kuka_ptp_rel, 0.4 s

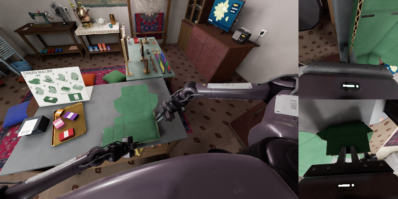R joints 84 65 -111 115 -44 6 51, 398 -149 932, 3 48 -88, -100 8 1, 15. L joints 27 48 -84 113 -16 -33 8, 320 19 814, 28 -52 -81, 93 -7 36, 3. Torso joints 811. Base. Head -15 52. Camera 120 -7 1521, 60 -17 -78, -26 -97 1

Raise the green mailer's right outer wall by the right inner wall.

R: PTP_REL {A1 2.42, A2 6.63, A3 -1.85, A4 6.79, A5 -0.31, A6 -4.38, A7 -2.26}
R: GRIP(36.0)
L: PTP_REL {A1 -0.07, A2 -0.02, A3 -0.07, A4 -0.25, A5 0.19, A6 0.23, A7 -0.17}
L: GRIP(0.0)
SET_torso({t1 1.4})
